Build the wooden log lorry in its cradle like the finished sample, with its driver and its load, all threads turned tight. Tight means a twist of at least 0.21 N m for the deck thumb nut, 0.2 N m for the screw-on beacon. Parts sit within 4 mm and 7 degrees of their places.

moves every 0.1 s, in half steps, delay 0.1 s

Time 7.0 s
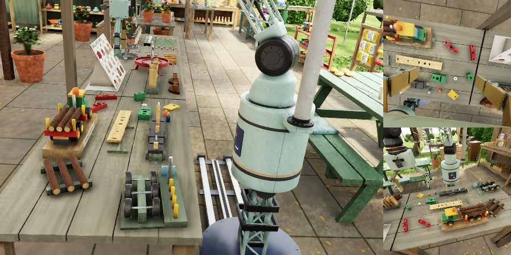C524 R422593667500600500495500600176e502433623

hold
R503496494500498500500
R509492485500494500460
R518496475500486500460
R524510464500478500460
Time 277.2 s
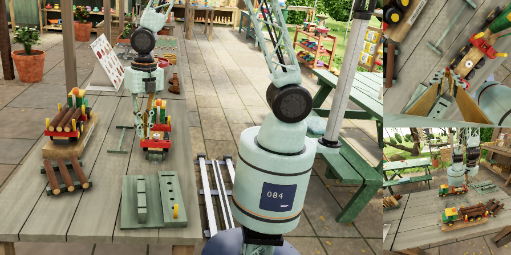C524 R465640549501600500584499554013e523452549

R500496500
R500482500
R500466498
R503456492
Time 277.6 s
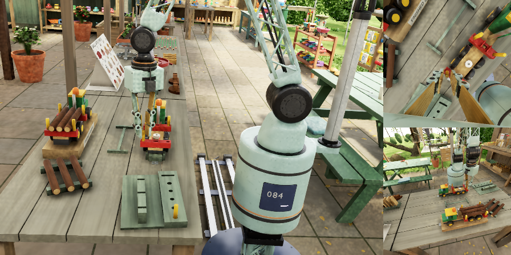C524 R465637549501600500584499554023e526451549

R507458483500500500504
R516470456500498500500
R525484427
R532496408500498500500
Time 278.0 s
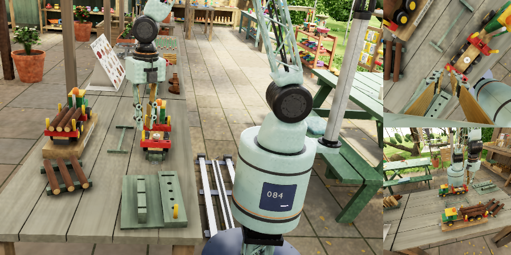C524 R467630545501600500584500554027e533448546

R535502402500496500500
R537506399
R538506397496496497500
R537504399494496497500
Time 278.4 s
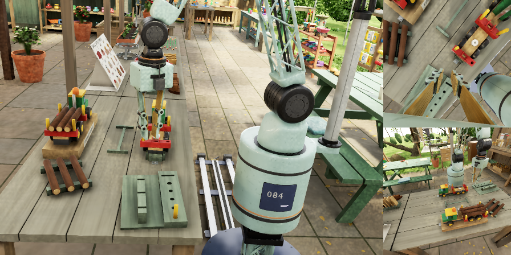C524 R474629524500600502583499556027e538446536

R537504399494496499500
R539506399494496499500
R537506399494496497500
R535506399494496497500
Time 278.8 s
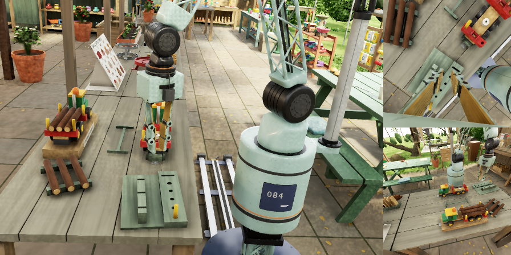C524 R483630502499600503581499558027e541446525

R537504399
R539506399494496499500
R537508399
R535512402494496497500
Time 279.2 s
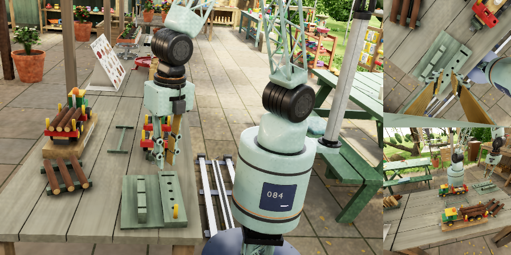C524 R492631477499600503579499561027e545448510

R532516410
R527524425494498497500
R522528443
R514528464
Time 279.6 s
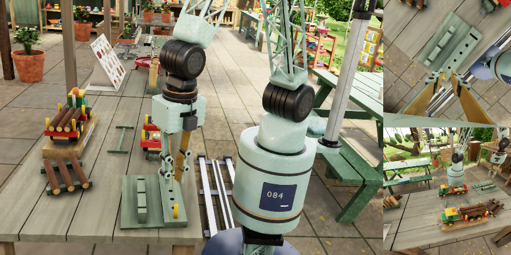C524 R498634461499600503578499562027e545450502

R508526477
R504522489
R501518494
R500512498
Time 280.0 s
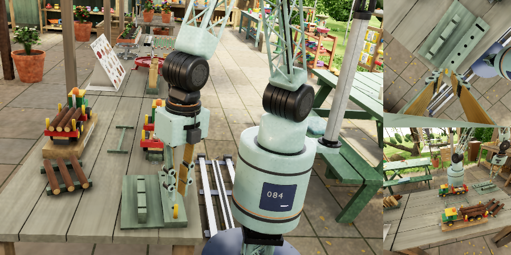C524 R500640455500600502578499562027e542453496

R500508500
R500506500498498500500
hold
hold
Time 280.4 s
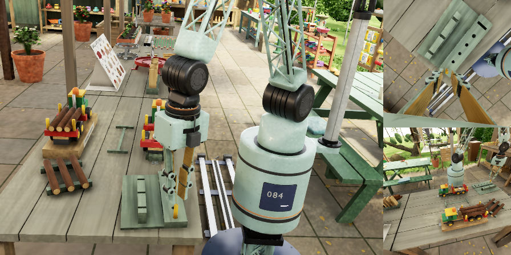C524 R500642455500600501578500563027e541454495

hold
R500514498
R501530496498502500500
R501540496
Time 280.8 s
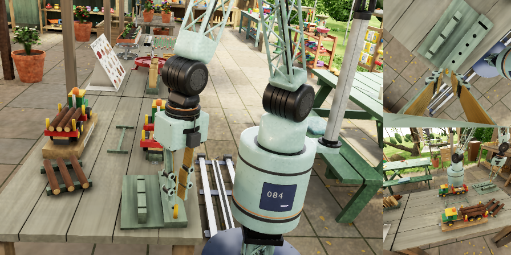C524 R500643455500600500578500563027e540455494

R502538500
R502530500
R500520500
R500510500
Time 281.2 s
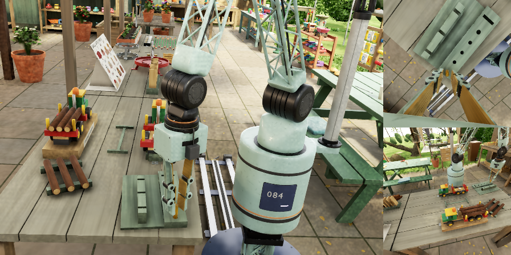C524 R500651454500600500578500562027e535459489

hold
hold
R500498500500500500472
R500500500
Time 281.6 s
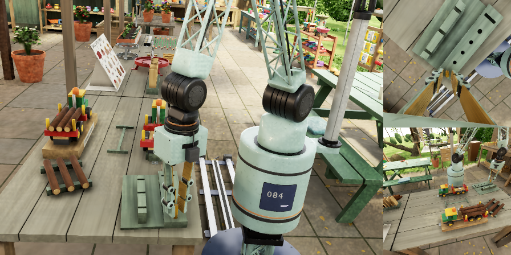C524 R500653454500600499578500562027e534460488

hold
hold
hold
hold
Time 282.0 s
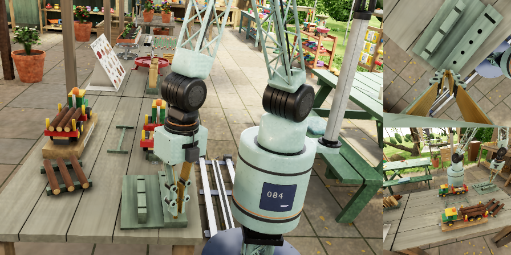C524 R500653454500600499578500562010e534460488

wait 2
R500484500
R499468504
R499458520
R495460540
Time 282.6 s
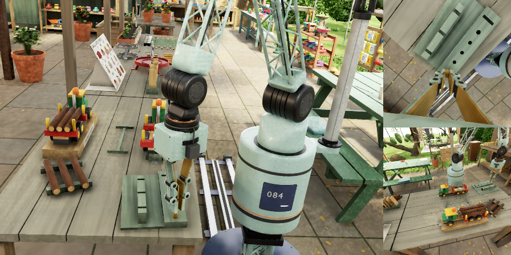C524 R500649454500600499578500562010e536458490

R491466567
R489474591502502500500
R488480606502504500500
R488482609504504501500
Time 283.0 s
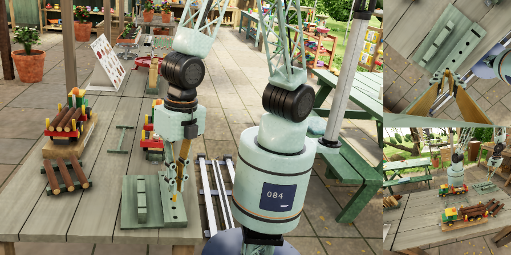C524 R498642468500600498579501562010e540452503

R488484609506504501500
R488484607506504499500
R488482607506504499500
R488482609508504501500
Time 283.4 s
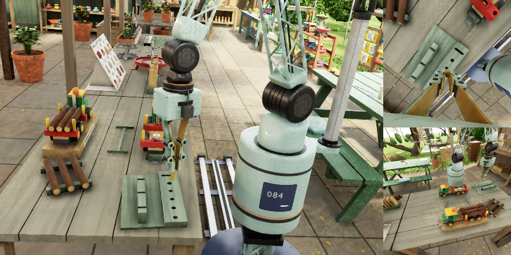C524 R496638492501600497580502560010e541447519

R488482609508504501500
R488484609508504501500
R488484607508504499500
R488484607508504499500
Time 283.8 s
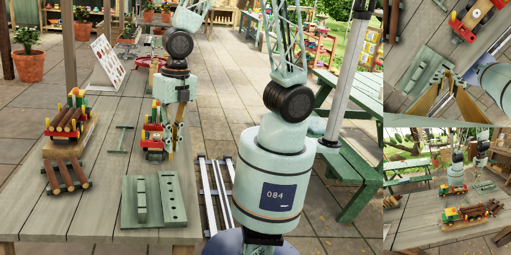C524 R493634515500600497582502557010e544444533

R487484603508504499500
R488486597506504501500
R490490582
R493496566508502499500
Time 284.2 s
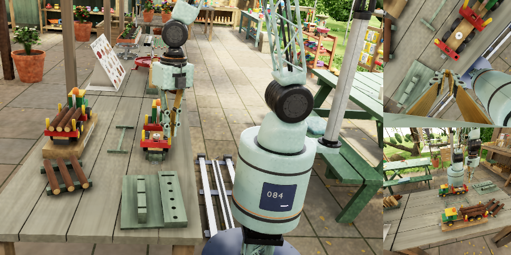C524 R490630537500600496584502555010e547443544

R494504546
R494510534
R496512522
R498512512
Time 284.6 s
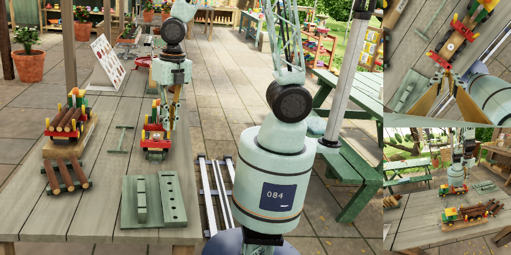C524 R489630548501600499584500554010e546443549

R499512506
R499510504
hold
hold
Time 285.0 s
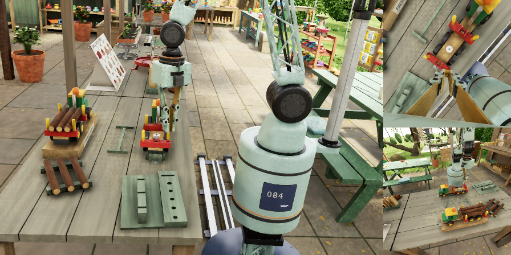C524 R488633550501600500584499554010e543444549

hold
R500508498
R500516498500500502500
R498522500
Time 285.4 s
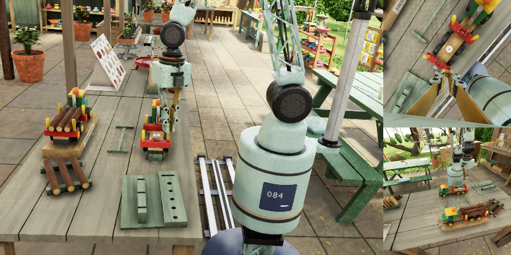C524 R489634550501600500584499554010e542444549

R500522500
R500520500
R500514500
R500508500
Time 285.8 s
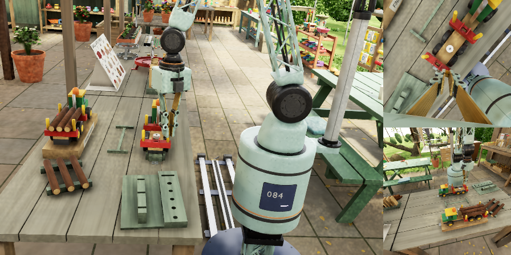C524 R488638550500600500584500554010e537446549

hold
hold
R500500500500500500513
hold
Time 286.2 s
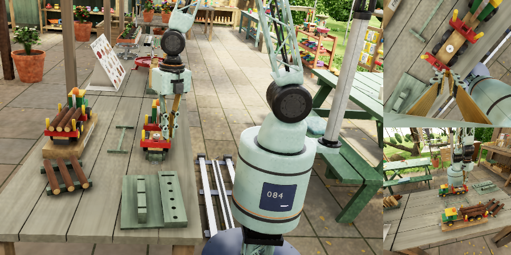C524 R488639550500600500584500554010e536447549

hold
hold
R500498500
R500484500
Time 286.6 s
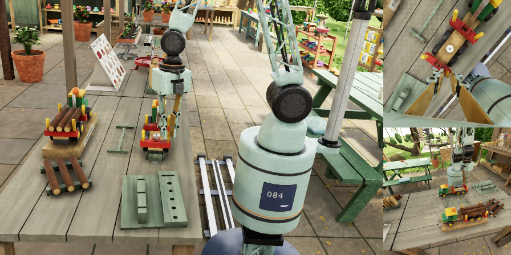C524 R488639550500600500584500554023e536447549

R500468500
R496452497
R485446491500500500507
R459458477
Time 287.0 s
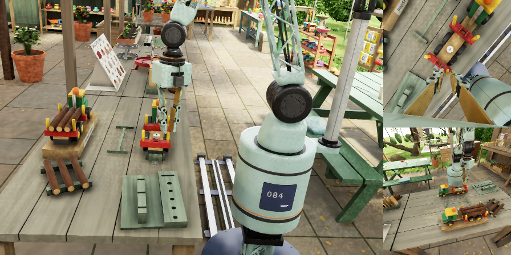C524 R487630549499600500584501554023e547443549

R435480465500502498500
R416502455
R413514453498502500500
R409522450498504502500
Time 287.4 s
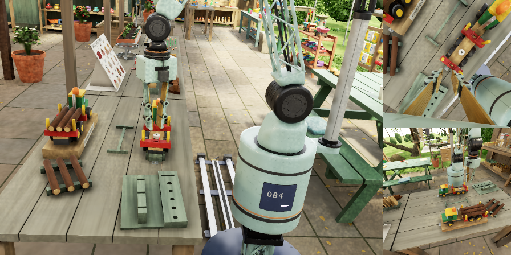C524 R473628542501600501585499553030e541445545

R409526450
R409526450497502504500
R409526452497502504500
R409526450497502504500
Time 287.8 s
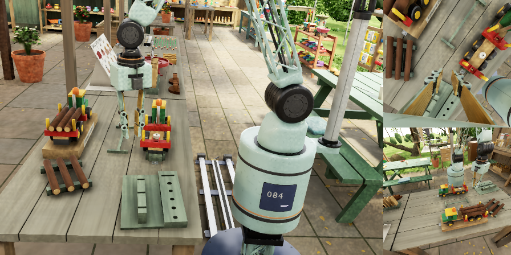C524 R454633531501600501586498551030e524452540

R411528450497502504500
R411528450497502504500
R411526452497504504500
R414526455
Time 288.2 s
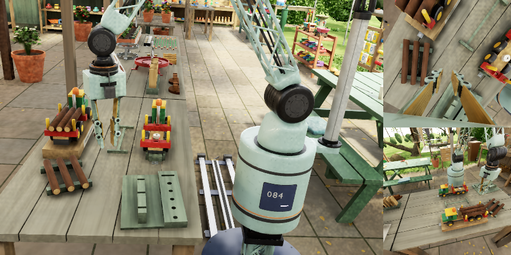C524 R435638521502600501587498549030e508461533

R422524458497502506500
R435526465
R452524474
R467522482
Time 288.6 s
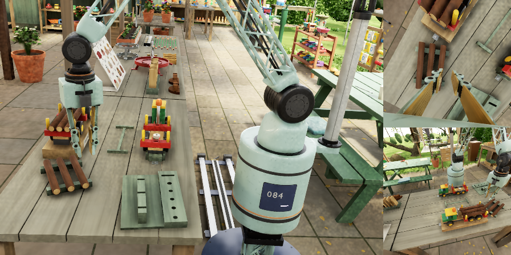C524 R419643512502600501588498548030e496470528

R478520488
R487518492
R493516495
R496512497
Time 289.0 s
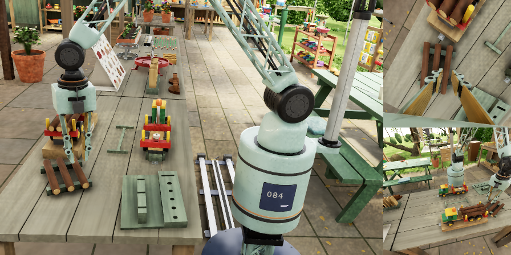C524 R415647510501600500588499548030e491474526

R498508500
R500504500
hold
hold
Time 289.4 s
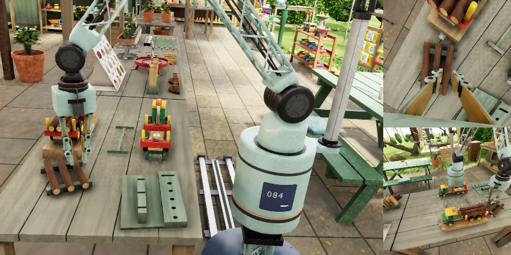C524 R415649510500600500588500548030e490475526

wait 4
R500500502
hold
hold
hold
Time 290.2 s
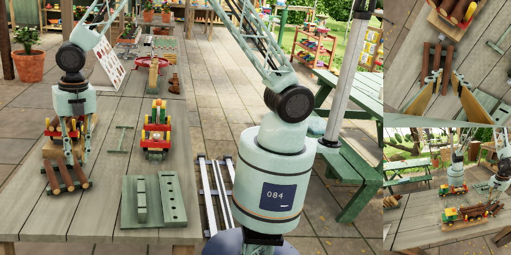C524 R415649510500600500588500548030e490475526

R500514500
R500528498502502500500
R500536498
R500534498500500500500
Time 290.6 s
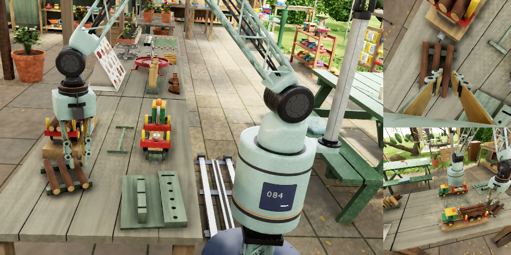C524 R415653510500600500588500547030e489477525

R500526502
R500520502
R502508500
hold
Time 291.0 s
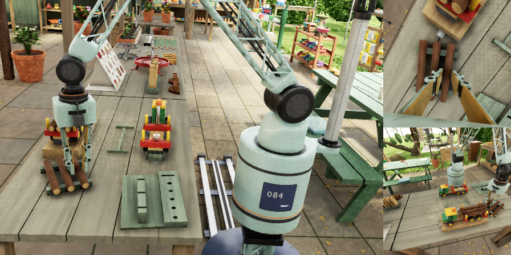C524 R415658510500600500588500548030e485480525

hold
R500500500500500500469
hold
hold
hold
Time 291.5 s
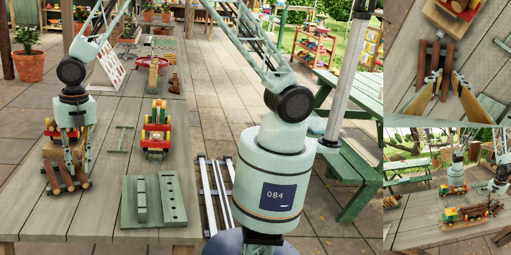C524 R415658510500600500588500548030e485480525

hold
hold
hold
hold
R500482500
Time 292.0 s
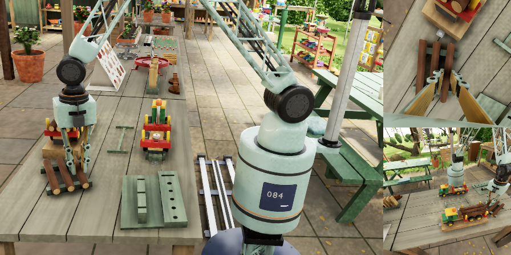C524 R415658510500600500588500548022e485480525

R502462502
R511438508500504500500
R519426517500506500500
R539422533500510498500
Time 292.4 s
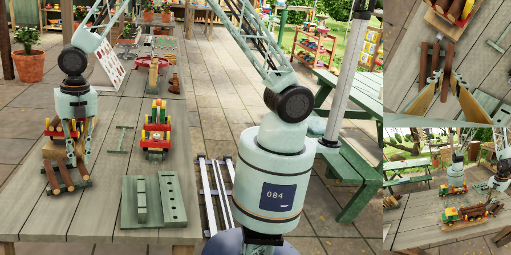C524 R416649511499600500589501546022e490475526

R553430546500514498500
R565444558500516498500
R572456565501516496500
R578468568501516496500
